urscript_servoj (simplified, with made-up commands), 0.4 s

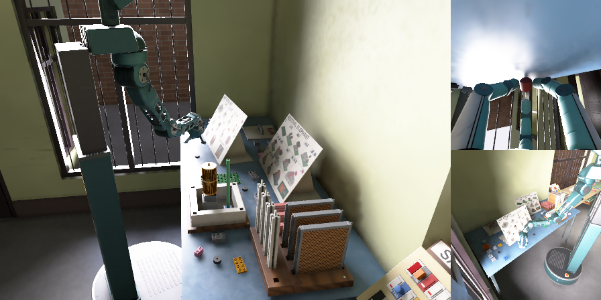R joints -36 26 62 14 -46 -125, 447 422 785, -23 71 -67, -94 2 34, 35, tips 0 -22 152, 20 11 154, -28 16 152. Torso joints 669. Base. Camera -188 -1217 1565, 43 78 -44, 87 -49 -1
servoj([-0.6338, 0.4479, 1.0791, 0.2422, -0.8105, -2.1822])
rq_move(194)
set_thumb([0.000, -0.022, 0.152])
set_index([0.020, 0.011, 0.154])
set_middle([-0.028, 0.016, 0.152])
set_torso([0.669])
set_base([0.000, 0.000, 0.0000])

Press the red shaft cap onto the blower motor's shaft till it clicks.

rq_move(203)
set_index([0.014, 0.008, 0.153])
set_middle([-0.028, 0.017, 0.152])
set_base([0.000, 0.000, 0.0001])
